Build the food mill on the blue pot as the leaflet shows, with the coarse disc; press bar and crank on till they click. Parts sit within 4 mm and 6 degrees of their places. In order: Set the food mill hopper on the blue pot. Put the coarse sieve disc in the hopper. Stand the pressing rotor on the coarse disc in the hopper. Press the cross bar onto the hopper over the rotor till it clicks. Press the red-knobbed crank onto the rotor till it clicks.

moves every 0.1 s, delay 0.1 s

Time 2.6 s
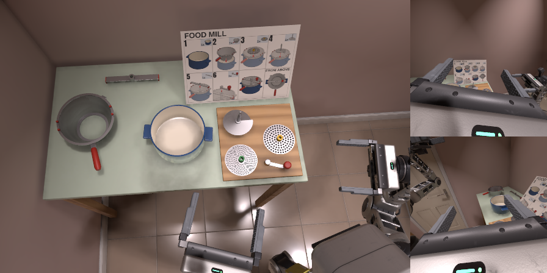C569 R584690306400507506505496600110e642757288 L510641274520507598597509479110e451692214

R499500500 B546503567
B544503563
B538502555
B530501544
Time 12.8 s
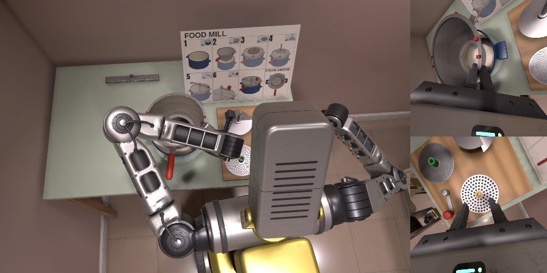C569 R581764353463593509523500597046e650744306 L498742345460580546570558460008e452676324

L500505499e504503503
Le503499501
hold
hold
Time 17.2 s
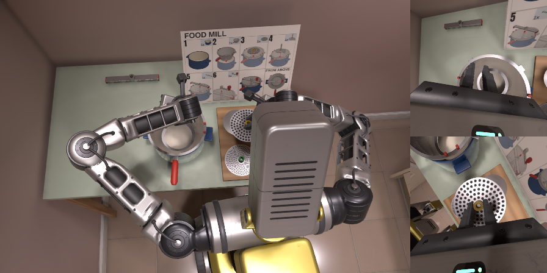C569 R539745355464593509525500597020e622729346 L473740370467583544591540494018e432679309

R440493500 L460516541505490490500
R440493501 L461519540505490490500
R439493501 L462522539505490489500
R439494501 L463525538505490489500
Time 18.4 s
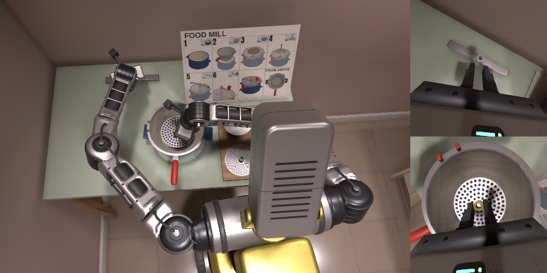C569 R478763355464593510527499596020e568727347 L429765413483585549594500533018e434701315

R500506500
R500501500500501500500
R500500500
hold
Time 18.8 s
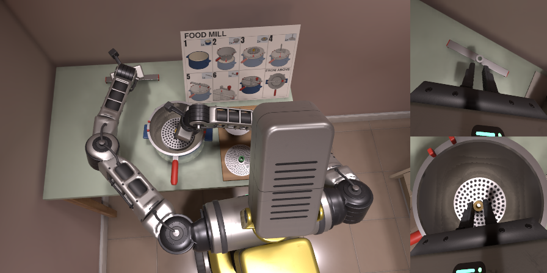C569 R478765355464593511527500596020e568730346 L429765413483585550594499533018e434701315

hold
R501504502
R501508503
R501510503
R500510501
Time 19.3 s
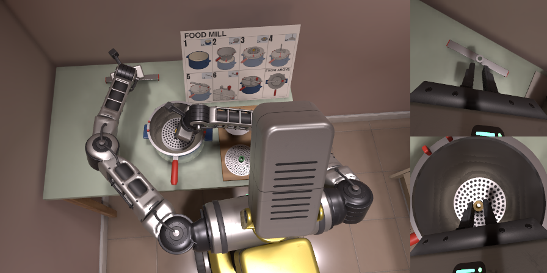C569 R478767355464593511527500596020e569730345 L429765413483585550594500533018e434701315

R500509500
R501507501499500499500
R501504501
hold
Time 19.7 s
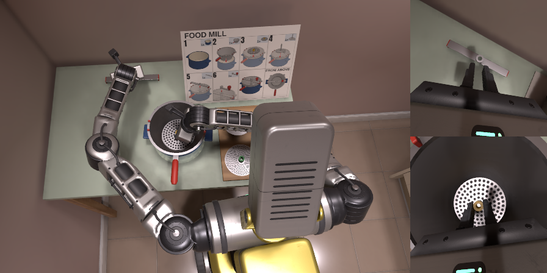C569 R478771355464593510527500596020e569732345 L429765413483585550594500533018e434701315

hold
hold
R500500500500500500516
hold
hold
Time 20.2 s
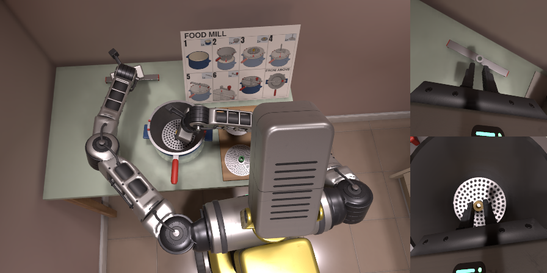C569 R478771356465593510527500596029e569732345 L429765413483585550594500533018e434701315

hold
R500494500
R500485500
R500470500
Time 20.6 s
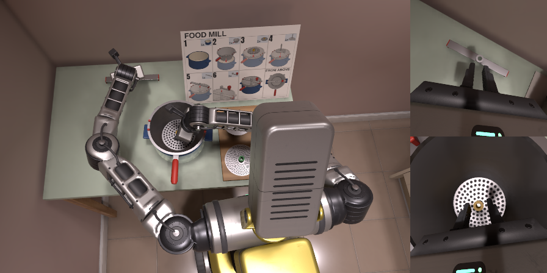C569 R478770356465593510527500596036e569731345 L429765413483585550594500533018e434701315

R500454499
R507446501501501501500
R520449503
R537464507501502502500e530495512
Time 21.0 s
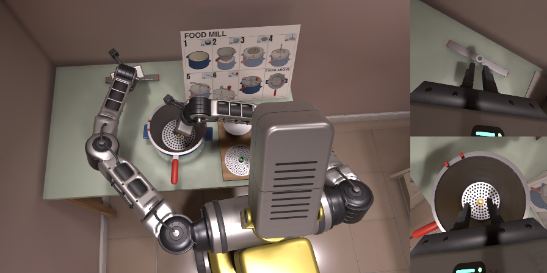C569 R480752356464593511528500596036e568723348 L429765413483585550594499533018e434701315

R552486509501504504500
R560503510501505504500
R562510510501504504500
R561512510501504504500
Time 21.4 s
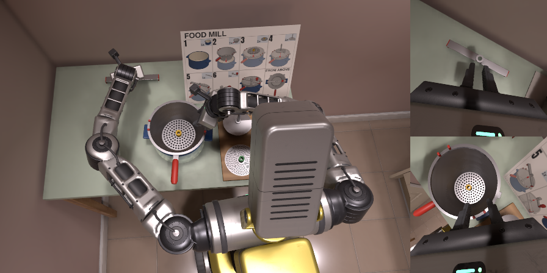C569 R500743359460590515533499595036e587725352 L430765413483585550594500533018e434701315

R561512510501504504500
R559512510501504503500
R555511510501504503500
R544508507501504503500
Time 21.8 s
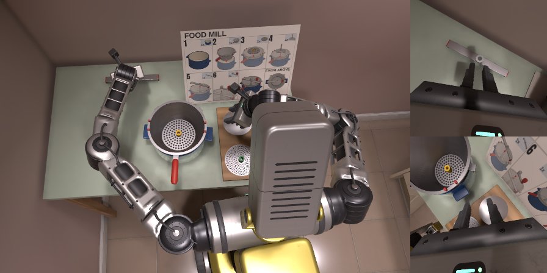C569 R527748364455587519538499592036e616731347 L430765413483585550594499533018e434701315

R530506505
R516504503500501500500
R506501501 L500500500
R501500500500500500500
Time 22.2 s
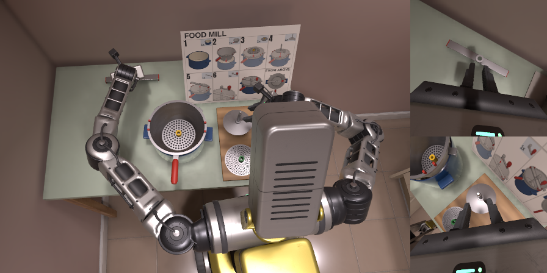C569 R541751366453586522542500591036e632731340 L430765413483585550594499533018e434701315

hold
hold
hold
R494513503500501500503
R487525507
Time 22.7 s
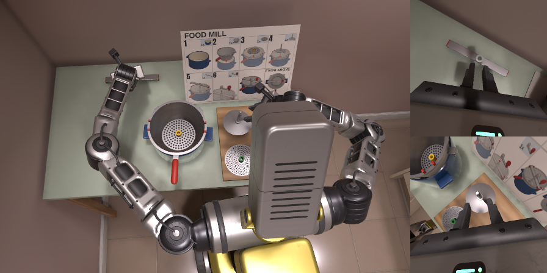C569 R541751367453586522542500591038e632731339 L430765413483585550594500533018e434701315

R483532509
R482534509
R485529507
R489521505
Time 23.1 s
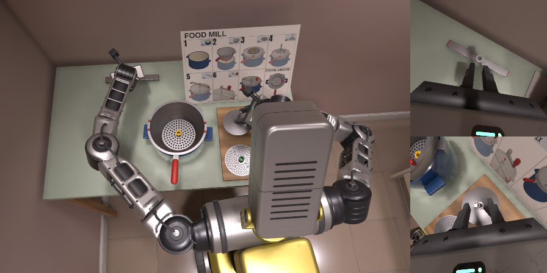C569 R534764370454586522543500590039e627737339 L430765413483585550594500533018e434701315

R494510503
R498503501
hold
hold
R501500500500501500461
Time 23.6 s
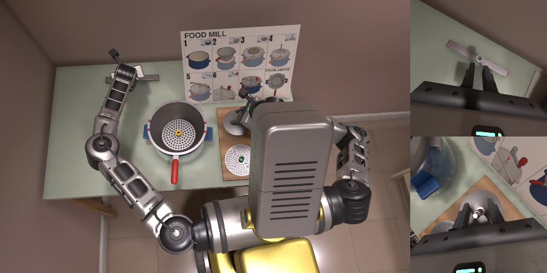C569 R531769371453586522543500590039e624740339 L430765413483585550594500533018e434701315

hold
hold
hold
R500498500
R500490500
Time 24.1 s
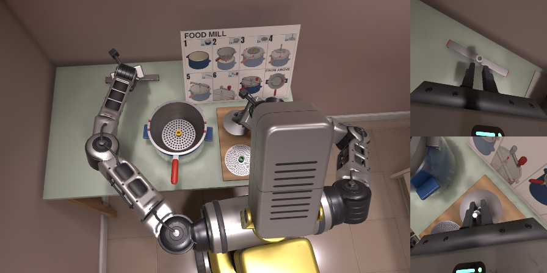C569 R532769371454586523543500590011e624740339 L430765413483585550594500533018e434701315

R499480500
R495467499
R489455498499501500500
R475452494499503500500
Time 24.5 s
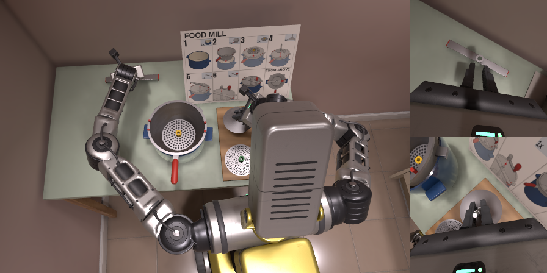C569 R531761371454586523544500590011e623737341 L430765413483585550594500533018e434701315

R461455491500503500500
R450463488500503500500
R444471487500503500500e438483514
R441479486501503500500e436486506
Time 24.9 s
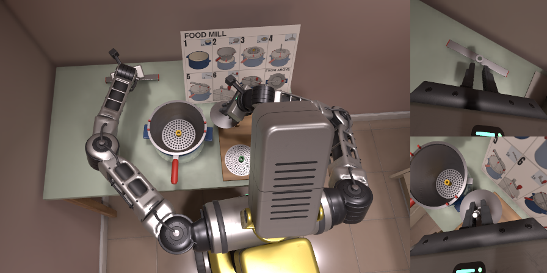C569 R515742367455586524547501588011e604728351 L430765413483585550594500533018e434701315

R440485485501503500500e439485500
R440495485500503501500
R443507486500503501500
R457527490500503501500
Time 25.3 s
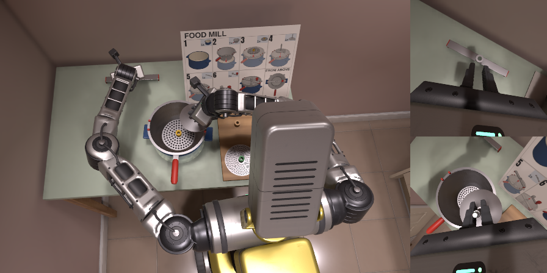C569 R492735362456586526551500586011e577722351 L430765413483585550594500533018e434701315

R474541495500503501500
R489538498500502501500
R497526499
R501513501
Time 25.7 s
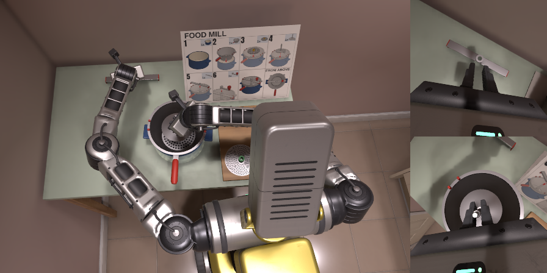C569 R476749358457586528555501584011e567726347 L430765413483585550594500533018e434701315

hold
hold
R500500499
hold
hold
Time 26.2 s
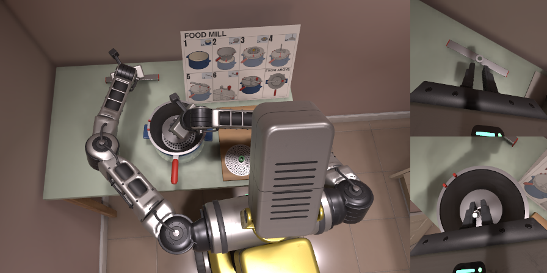C569 R476753358457586528555501584011e568727346 L430765413483585550594500533018e434701315

hold
R499503499501500500500 L499510506500501500525
R499507498 L498520512
R499509499 L498527517
R500509500 L497527519
